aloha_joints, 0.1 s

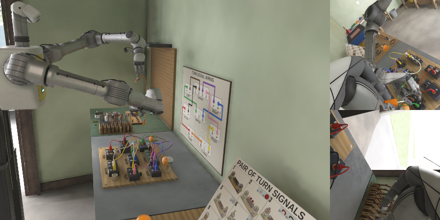R joints 73 24 -87 55 -32 65 21, 629 110 210, 21 68 -71, -96 29 0, 13, tips 15 30 134, 16 71 135, 7 47 80, -11 43 71. L joints 93 65 -76 93 133 -68 -58, 646 187 431, 6 -1 -100, 16 99 0, 0, tips 17 -38 134, 18 -61 136, 7 -49 67, -11 -47 60. Torso joints 885. Base. Camera 347 -1417 680, 28 92 -27, 96 -28 3
[1.626, 1.131, -1.335, 1.616, 2.320, -1.195, -1.008, 0.00, 0.017, -0.038, 0.134, 0.018, -0.061, 0.136, 0.007, -0.049, 0.067, -0.011, -0.047, 0.060, 1.273, 0.427, -1.513, 0.967, -0.554, 1.142, 0.365, 0.13, 0.015, 0.030, 0.134, 0.016, 0.071, 0.135, 0.007, 0.047, 0.080, -0.011, 0.043, 0.071, 0.885, 0.000, 0.000, 0.000]

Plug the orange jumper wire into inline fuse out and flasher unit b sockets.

[1.634, 1.218, -1.313, 1.784, 2.300, -1.119, -0.959, 0.00, 0.018, -0.058, 0.128, 0.021, -0.040, 0.127, 0.007, -0.049, 0.067, -0.011, -0.047, 0.060, 1.272, 0.418, -1.515, 0.957, -0.554, 1.139, 0.364, 0.13, 0.015, 0.030, 0.134, 0.016, 0.072, 0.135, 0.007, 0.047, 0.080, -0.011, 0.044, 0.071, 0.885, 0.000, 0.000, 0.000]
